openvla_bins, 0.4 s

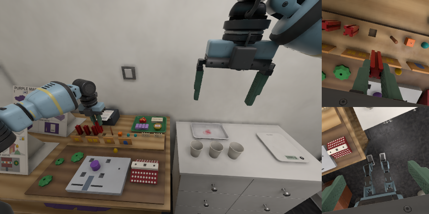R 149 -25 291, 0 84 54, 98 12 -18, 110. L -342 86 649, 0 84 55, 100 4 -5, 19. Base. Camera 579, 0 -84 -54

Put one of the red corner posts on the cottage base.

128 128 128 128 128 128 255 153 156 63 128 128 128 26 128 128 128
